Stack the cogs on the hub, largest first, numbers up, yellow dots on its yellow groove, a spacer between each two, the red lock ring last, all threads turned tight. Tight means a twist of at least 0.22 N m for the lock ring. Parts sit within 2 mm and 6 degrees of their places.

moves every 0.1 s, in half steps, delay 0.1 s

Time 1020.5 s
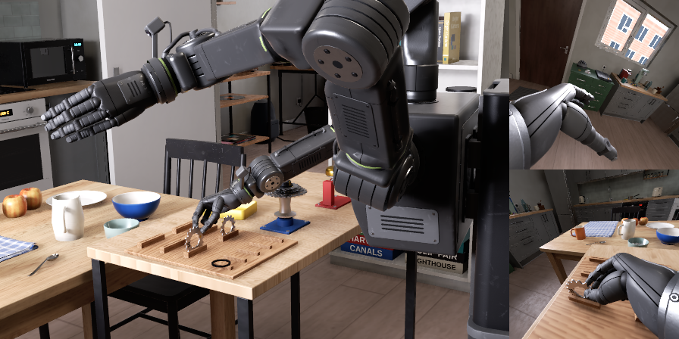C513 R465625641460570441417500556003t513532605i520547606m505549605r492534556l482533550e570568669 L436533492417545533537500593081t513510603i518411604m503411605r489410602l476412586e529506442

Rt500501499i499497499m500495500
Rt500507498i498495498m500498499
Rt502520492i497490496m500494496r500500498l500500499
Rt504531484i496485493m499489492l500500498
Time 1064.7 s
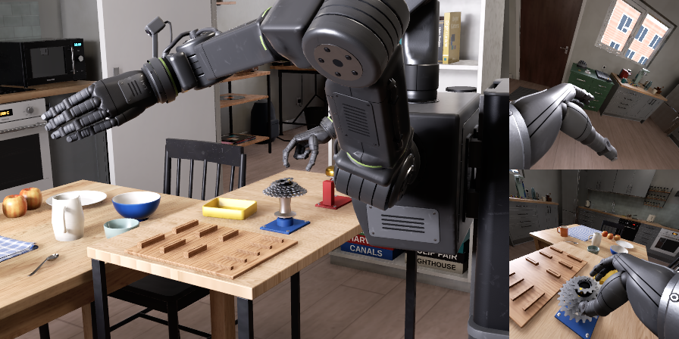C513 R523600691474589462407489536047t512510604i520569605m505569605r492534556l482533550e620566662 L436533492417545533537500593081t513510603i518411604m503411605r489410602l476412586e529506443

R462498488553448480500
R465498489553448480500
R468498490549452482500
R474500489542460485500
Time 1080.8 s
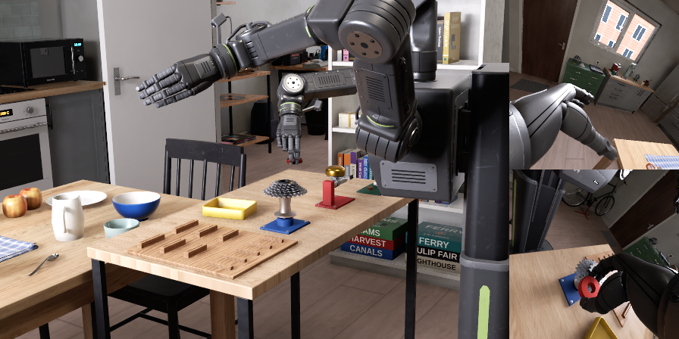C513 R522600706500600501501501400036t513516604i520565605m506565605r492536547l482535543e588551746 L454533569417545533537500593081t513510603i518411604m503411605r489410602l476412586e547506520

R477512433498460501500
R481514445499470503500
R485512458499478503500
R489510470499484503500
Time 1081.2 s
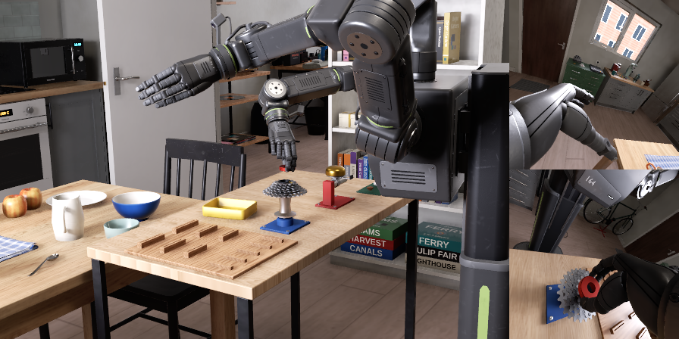C513 R517602694500600500525500403036t513516604i520565605m506565605r492536547l482535543e576549742 L454533569417545533537500593081t513510603i518411604m503411605r489410602l476412586e547506520

R495506482
hold
hold
hold
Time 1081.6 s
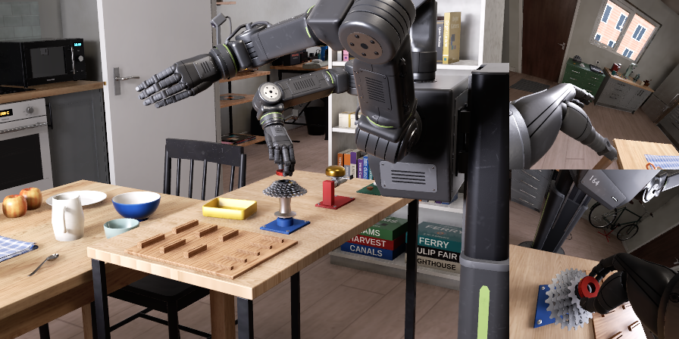C513 R516603691499600499531500405036t513516604i520565605m506565605r492536547l482535543e574549741 L454533569417545533537500593081t513510603i518411604m503411605r489410602l476412586e547506520

hold
R502500499
hold
R503500501
R503500501
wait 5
R502504499
R502510499
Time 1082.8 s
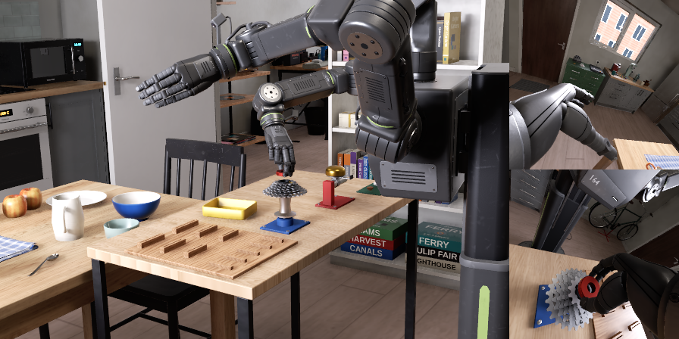C513 R516604691499600499530500405036t513516604i520565605m506565605r492536547l482535543e574549741 L454533569417545533537500593081t513510603i518411604m503411605r489410602l476412586e547506520

R502514499
R504516498
R504512498
R502510499
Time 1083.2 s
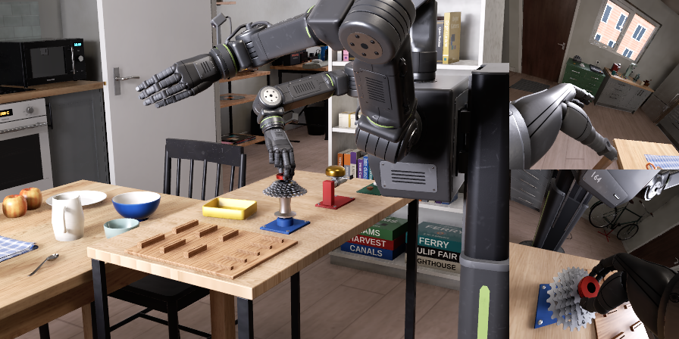C513 R516606691499600499530500405036t513516604i520565605m506565605r492536547l482535543e574550741 L454533569417545533537500593081t513510603i518411604m503411605r489410602l476412586e547506520

R503508501
R503508501
hold
hold
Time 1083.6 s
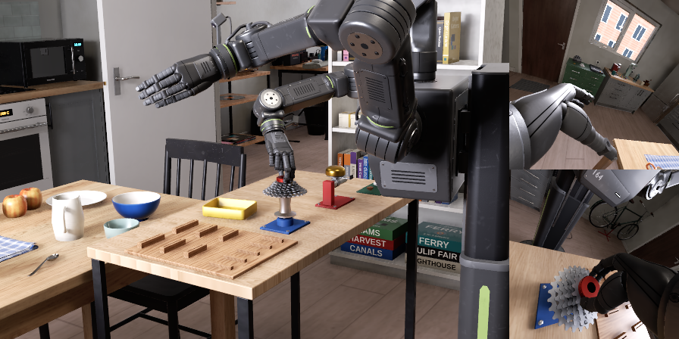C513 R516608691499600499530500405036t513517604i520565605m505565605r492536547l482535543e573551741 L454533569417544533537500593081t513510603i518411604m503411605r489410602l476412586e547506520

hold
hold
R503502501
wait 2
R501502502499522498500e514496506
R501502502498550496500
R503502501498588496500e566490524
R504502503499616498500
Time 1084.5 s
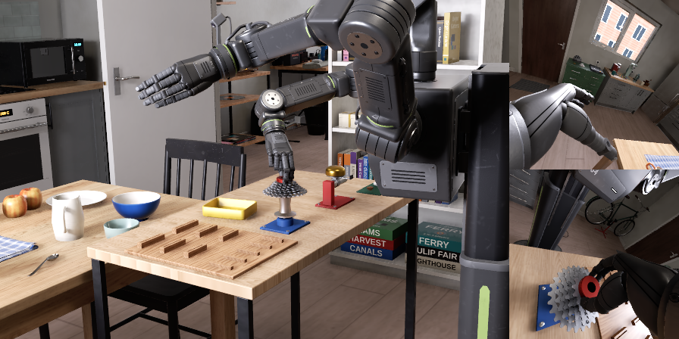C513 R516608691500600499520499402036t513517604i520565605m506565605r492536547l482535543e576551742 L454533569417544533537500593081t513510603i518411604m503411605r489410602l476412586e547506520

R504502503500632500500e590476521
R504502503499638503500t501515497i498491499m500491498
R503502501499630503500i498490499
R504502498496622502500t501515497i498489499m500490498
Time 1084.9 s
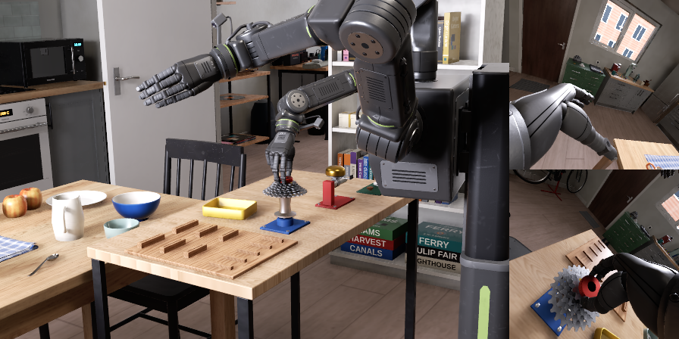C513 R516608691500600501450501413035t513518604i521566605m506566605r492536547l482535543e590547745 L455533568417544533537500593081t513510603i518411604m503411605r489410602l476412586e547506520

R502502499498618501500
R502502499498620501500
R500502500499626503500
R500502500500634504500t500514497i498491499m500491498
